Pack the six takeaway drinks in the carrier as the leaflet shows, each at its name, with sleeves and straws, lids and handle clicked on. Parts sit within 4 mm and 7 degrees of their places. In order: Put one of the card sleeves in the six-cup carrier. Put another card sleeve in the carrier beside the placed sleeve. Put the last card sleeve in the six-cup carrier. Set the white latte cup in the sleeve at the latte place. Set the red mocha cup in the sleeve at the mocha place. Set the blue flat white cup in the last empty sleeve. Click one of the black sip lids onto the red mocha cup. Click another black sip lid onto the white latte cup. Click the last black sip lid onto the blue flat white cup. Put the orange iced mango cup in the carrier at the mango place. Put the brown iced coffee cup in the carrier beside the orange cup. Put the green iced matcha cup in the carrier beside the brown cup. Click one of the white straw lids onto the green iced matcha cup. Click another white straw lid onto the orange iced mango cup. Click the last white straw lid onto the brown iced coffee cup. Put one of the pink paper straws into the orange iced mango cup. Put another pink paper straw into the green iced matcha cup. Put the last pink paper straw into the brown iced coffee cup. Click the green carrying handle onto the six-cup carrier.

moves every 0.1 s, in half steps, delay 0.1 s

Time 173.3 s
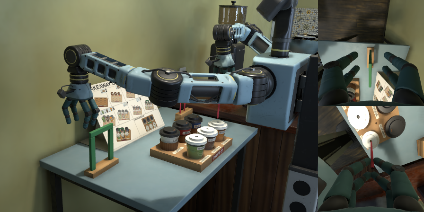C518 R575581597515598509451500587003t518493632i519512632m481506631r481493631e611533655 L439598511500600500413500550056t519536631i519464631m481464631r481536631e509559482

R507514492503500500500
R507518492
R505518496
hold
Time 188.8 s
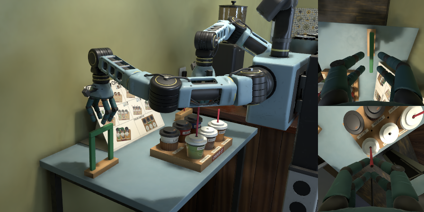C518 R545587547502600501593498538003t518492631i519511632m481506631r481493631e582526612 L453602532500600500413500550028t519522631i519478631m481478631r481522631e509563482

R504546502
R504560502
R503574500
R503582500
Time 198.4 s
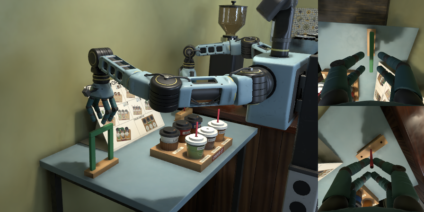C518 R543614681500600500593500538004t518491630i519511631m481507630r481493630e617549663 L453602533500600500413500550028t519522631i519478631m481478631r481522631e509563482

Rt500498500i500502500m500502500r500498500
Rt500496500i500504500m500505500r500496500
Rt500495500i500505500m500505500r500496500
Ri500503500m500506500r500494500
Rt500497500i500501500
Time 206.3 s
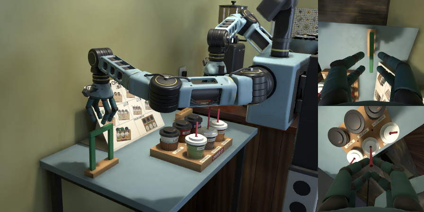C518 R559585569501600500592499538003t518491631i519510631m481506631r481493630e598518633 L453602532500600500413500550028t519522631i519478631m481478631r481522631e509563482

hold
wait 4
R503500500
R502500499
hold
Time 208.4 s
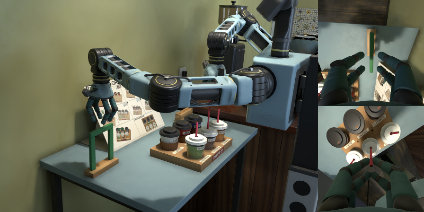C518 R559589569501600500592499538003t518491631i519510631m481506631r481493630e597519633 L453602532500600500413500550028t519522631i519478631m481478631r481522631e509563482

R503574500e479516493
R503582500
R504584502
R506576501
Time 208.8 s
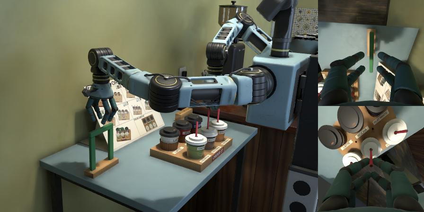C518 R559600569501600499592499538003t518491631i519510631m481506631r481493630e594521632 L453602532500600500413500550028t519522631i519478631m481478631r481522631e509563482

R504562502
R503546500
R503534500
R504520499
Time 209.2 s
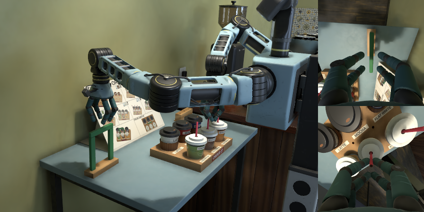C518 R559611569501600499592499538003t518491631i519510631m481506631r481493630e591525631 L453602533500600500413500550028t519522631i519478631m481478631r481522631e509563482

hold
hold
hold
Rt500503499i500496499m500497499r500502499 L503512500
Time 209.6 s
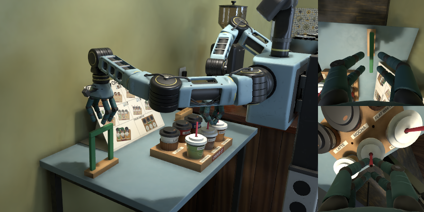C518 R559614569501600499592499538003t518491631i519510631m481506631r481493630e590526631 L453602532500600500413500550028t519522631i519478631m481478631r481522631e509563482

Rt500501500i500499500m500499500r500501500 L503528500
Rt500499500i500501500m500501500r500499500 L502542499
R503494500t500497500i500503500m500503500r500497500 L502546499
R503480500t500495500i500505500m500505500r500495500 L503540500
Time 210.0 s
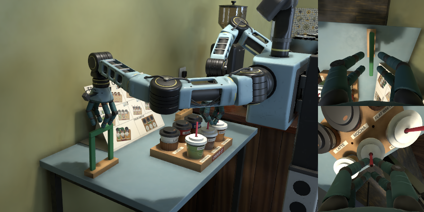C518 R559614569501600499592499538005t518490631i519511632m481507631r481492631e590526631 L453607532500600500413500550028t519522631i519478631m481478631r481522631e509564482

R504462502t500484499i500516499m500517500r500484500 L503532500
R506448508t500474499i500526499m500528500r500473500 L503520500
R508444519t500466499i500534499m500537500r500464500
R517450550t500474500m500530500r500470500
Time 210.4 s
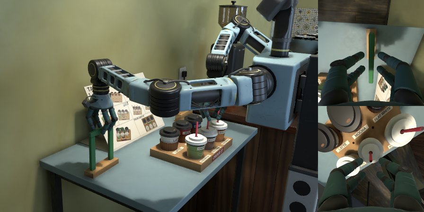C518 R559608569501600499592499538043t518470631i519529632m481526632r481474631e592524632 L453612532500600500413500550028t519522631i519478631m481478631r481522631e509566481

R526460587
R535472621t500494500 L504498502
R541482641i500503500
R544488652e625522592
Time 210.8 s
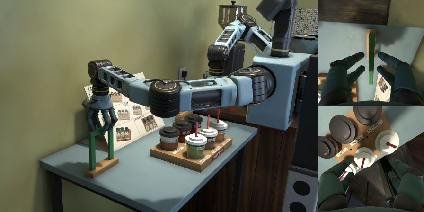C518 R562601583501600499592500538084t518449631i519550631m481550631r481450631e601523642 L453612532500600500413500550028t519522631i519478631m481478631r481522631e509566481

R547492655503500500500
R548492656
R550492655
R548492656
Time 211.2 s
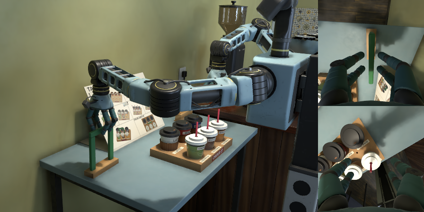C518 R569600607500600498592501538086t518449631i519551631m481551631r481449631e622528657 L453612532500600500413500550028t519522631i519478631m481478631r481522631e509566481

R548492656
R545492653504500499500e615558519
R545494643e599554508
R538494618e574542503
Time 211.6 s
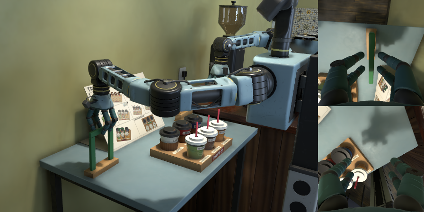C518 R576598632499600498592501538086t518449631i519551631m481551631r481449631e644538663 L453612533500600500413500550028t519522631i519478631m481478631r481522631e509566481

R528496590
R518498555
hold
R505500509
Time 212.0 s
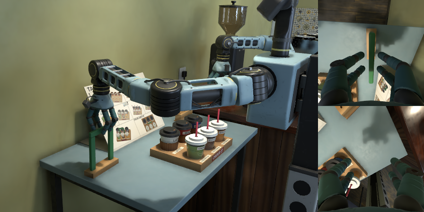C518 R580598646500600499592501539086t518449631i519551631m481551631r481449631e655544664 L453612533500600500413500550028t519522631i519478631m481478631r481522631e509566481

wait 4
R502498499
L500498497
hold
hold
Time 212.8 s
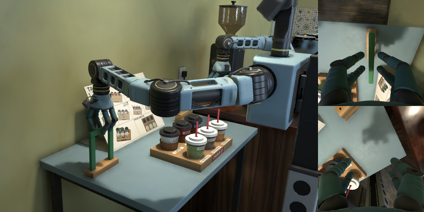C518 R580598646500600500592500539086t518449631i519551631m481551631r481449631e655545664 L453612533500600500413500550028t519522631i519478631m481478631r481522631e509566481

hold
R502500499
hold
Lt500494500i500505500m500505500r500495500
hold
Lt500494500
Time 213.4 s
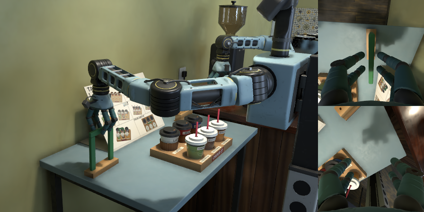C518 R580598646500600500592500539086t518449631i519551631m481551631r481449631e655545664 L453612532500600500413500550024t519520631i519480631m481480631r481520631e509566481

Lt500494500i500505500m500505500r500495500
Lt500494500i500505500m500505500r500495500
Lt500494500
Lt500494500i500505500m500505500r500495500
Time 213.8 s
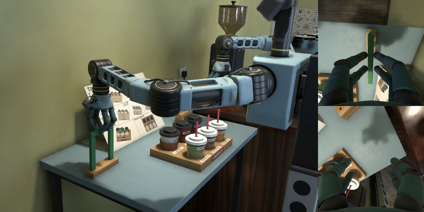C518 R580598646500600500592500539086t518449631i519551631m481551631r481449631e655545664 L453612532500600500413500550011t519512631i519485631m481486631r481515631e509566481

Lt500500499i500499500m500502500r500495500
Lt500500499i500500499m500499500
Lt500494498i500507498m500506498r500496498
Lt500489497i500514495m500513495r500489495
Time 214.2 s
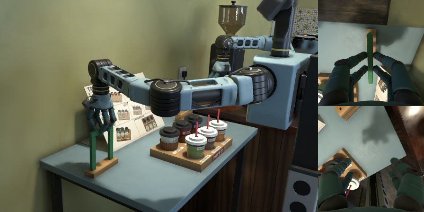C518 R580598646500600500592500539086t518449631i519551631m481551631r481449631e655545664 L453612532500600500413500550011t519512631i519485631m481486632r481511631e509566481

Lt500485494i500520491m500521490r500483491
L504496499i500521490r500482490
R502498499 L504480499r500482491
L504460499m500519491
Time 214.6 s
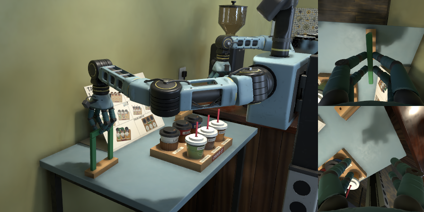C518 R580598646500600500592500539086t518449631i519551631m481551631r481449631e655545664 L453612532500600500413500550007t519509631i519486631m481488631r481510630e509566481

L509444508
L519438521500502500500
L542438549
L566440576
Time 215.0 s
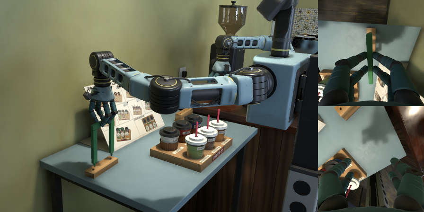C518 R580598646500600500592500539086t518449631i519551631m481551631r481449631e655545664 L454604534500600500414500550007t519509631i519486631m481488631r481510630e509564482

L588444594499502498500
L602448603e491480540
Re497498500 L611452601e494468538
L619454594502502499500e494458538
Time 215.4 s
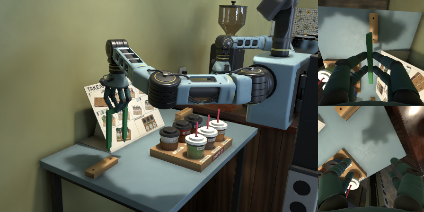C518 R580598646500600500592500539086t518449631i519551631m481551631r481449631e655545664 L467595549500600499414500551007t519509631i519486631m481488631r481510630e508562487

L626454587502502499500e497452535
L631456580e500450536
L637456572500502497500r500483492e503444536
L642458566500502497500e504450540
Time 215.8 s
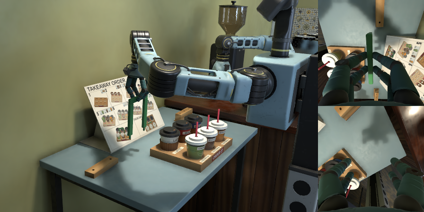C518 R580598646500600500592500539086t518449631i519551631m481551631r481449631e655545664 L486588563499600500415499552007t519509631i519486631m481488631r481510630e507555492

L644458559500502497500e505454542
L645460550500502497500e509450547
L647462544e510454548
L649464539500502497500e512458554
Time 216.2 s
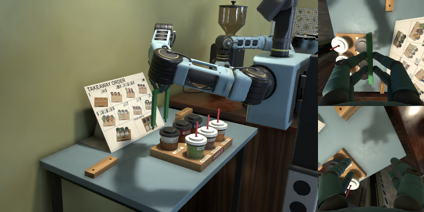C518 R580598647500600500592500539086t518449631i519551631m481551631r481449631e655544664 L509581573499600500415499553007t519509631i519486631m481488631r481510630e508546498

L649472532e514466556
L642486527500502497500
L624522521
L603560517
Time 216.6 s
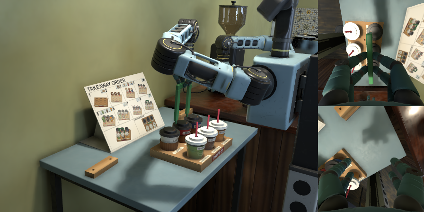C518 R580598647500600500592500539086t518449631i519551631m481551631r481449631e655545664 L532578579499600500416500554007t519509631i519486631m481488631r481510630e510540507

L573598511
L546618507
L525610503
L512586498502502499500
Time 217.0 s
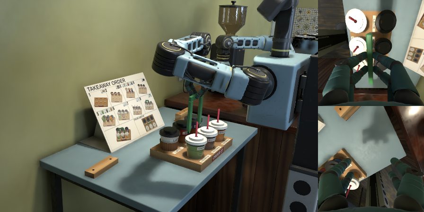C518 R580598647500600500592500539086t518449631i519551631m481551631r481449631e655545664 L544592582500600499416500554007t519509631i519486631m481488631r481510630e511543513

L507552497
Lt500486493i500521490r500484492
hold
L500500497
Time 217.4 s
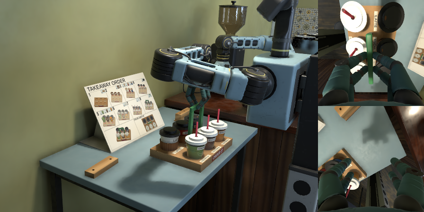C518 R580598647500600500592500539086t518449631i519551631m481551631r481449631e655545664 L545601582500600500416500555006t519509631i519486631m481488631r481510630e510548514

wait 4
L499500496
hold
hold
hold
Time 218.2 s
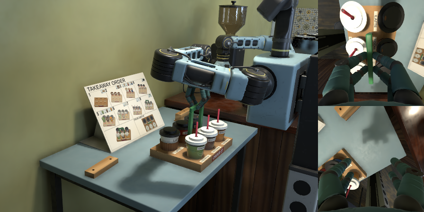C518 R580598647500600500592500539086t518449631i519551631m481551631r481449631e655545664 L544601581500600500416500555006t519509631i519486631m481488631r481510630e509548513

hold
L499500498500502500500
L497504500499506498500
L497508500499510498500
L499512498r500485493
L500514497
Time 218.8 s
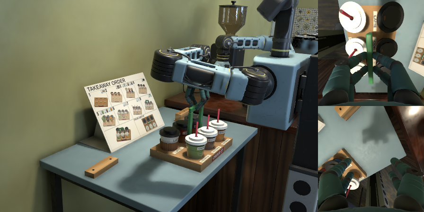C518 R580598647500600500592500539086t518449631i519551631m481551631r481449631e655545664 L544602582501600499418501557006t519509631i519486631m481488631r481510630e509549513

L500514497
L500514497
L500514497
L500516497
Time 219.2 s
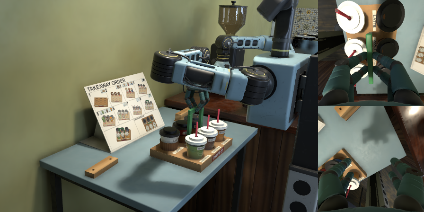C518 R580598647500600500592500539086t518449631i519551631m481551631r481449631e655545664 L544604582501600499419501558006t519509631i519486631m481488631r481510630e509550514

L500516497
L502514499
L502514499
L502514499
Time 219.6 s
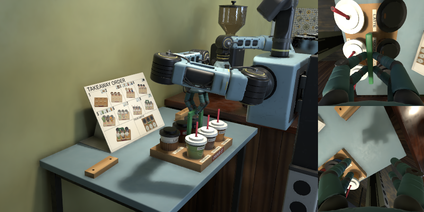C518 R580598647500600500592500539086t518449631i519551631m481551631r481449631e655545664 L544607582501600499419501558006t519509631i519486631m481488631r481510630e509551514

L500514497
L500514497
L501516494
L502498496
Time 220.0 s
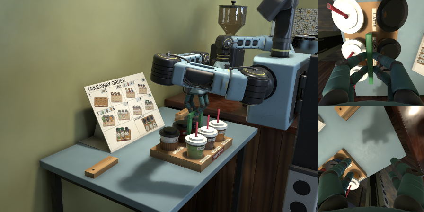C518 R580598647500600500592500539086t518449631i519551631m481551631r481449631e655545664 L544609582501600499419501558006t519509631i519486631m481488631r481511630e509552514

hold
Li500521490m500517492
hold
hold
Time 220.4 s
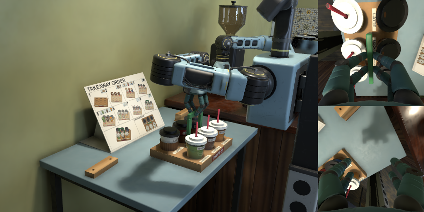C518 R580598647500600500592500539086t518449631i519551631m481551631r481449631e655545664 L544609582501600499419501558006t519509631i519487631m481488631r481511630e509552514

hold
L502496496
L502494496
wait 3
L503494495
hold
hold
L503496495t500489495i500517493m500513495r500488496
L503498495t500496499i500506498m500504499r500496499
Lt500501500i500499500m500499500r500501500
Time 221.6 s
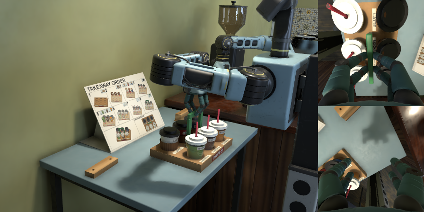C518 R580598647500600500592500539086t518449631i519551631m481551631r481449631e655545664 L544609582501600499419501558007t519509631i519487631m481488631r481512631e509552514

L502496496t500503500i500497500m500497500r500503500
L502482496t500504499i500495499m500495499r500504499
L499466493t500518499i500483500m500483500r500516499
L492456481t500532498i500473500m500473500r500529499
